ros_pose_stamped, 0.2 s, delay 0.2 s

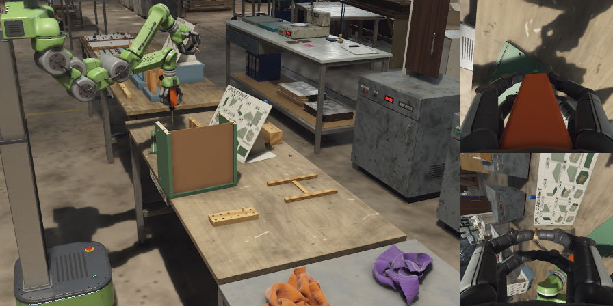R 717 -4 502, 69 21 -70, -66 -23 -72, 2, tips 18 -10 130, 18 9 130, -18 6 129, -18 -6 129. L 657 264 170, 2 -1 -100, 93 36 1, 35, tips 20 24 145, 18 -27 146, -18 -24 145, -18 26 146. Base. Camera 54 -2332 988, 31 87 -39, 94 -34 0
right_pose: {position: {x: 0.7169, y: -0.0037, z: 0.5018}, orientation: {x: -0.749, y: 0.535, z: -0.236, w: 0.310}}
right_gripper: {position: 0.0024}
right_thumb: {thumb_x: 0.0184, thumb_y: -0.0097, thumb_z: 0.1302}
right_index: {index_x: 0.0184, index_y: 0.0086, index_z: 0.1303}
right_middle: {middle_x: -0.0184, middle_y: 0.0056, middle_z: 0.1292}
right_ring: {ring_x: -0.0184, ring_y: -0.0061, ring_z: 0.1293}
left_pose: {position: {x: 0.6572, y: 0.2636, z: 0.1697}, orientation: {x: 0.564, y: 0.826, z: 0.001, w: 0.009}}
left_gripper: {position: 0.0347}
left_thumb: {thumb_x: 0.0202, thumb_y: 0.0238, thumb_z: 0.1450}
left_index: {index_x: 0.0184, index_y: -0.0269, index_z: 0.1457}
left_middle: {middle_x: -0.0184, middle_y: -0.0240, middle_z: 0.1452}
left_ring: {ring_x: -0.0184, ring_y: 0.0256, ring_z: 0.1459}
base: {forward: 0.0000, left: 0.0000, turn_left: 0.000}

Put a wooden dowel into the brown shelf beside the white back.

right_pose: {position: {x: 0.7203, y: -0.0019, z: 0.4999}, orientation: {x: -0.750, y: 0.536, z: -0.236, w: 0.309}}
right_gripper: {position: 0.0000}
right_thumb: {thumb_x: 0.0184, thumb_y: -0.0010, thumb_z: 0.1246}
right_index: {index_x: 0.0184, index_y: -0.0063, index_z: 0.1204}
right_middle: {middle_x: -0.0184, middle_y: -0.0063, middle_z: 0.1218}
right_ring: {ring_x: -0.0184, ring_y: 0.0050, ring_z: 0.1218}
left_pose: {position: {x: 0.6569, y: 0.2636, z: 0.1872}, orientation: {x: 0.576, y: 0.817, z: -0.007, w: 0.008}}
left_gripper: {position: 0.0201}
left_thumb: {thumb_x: 0.0189, thumb_y: -0.0059, thumb_z: 0.1312}
left_index: {index_x: 0.0154, index_y: 0.0174, index_z: 0.1238}
left_middle: {middle_x: -0.0214, middle_y: 0.0177, middle_z: 0.1224}
left_ring: {ring_x: -0.0214, ring_y: -0.0174, ring_z: 0.1239}
base: {forward: 0.0001, left: -0.0003, turn_left: 0.000}
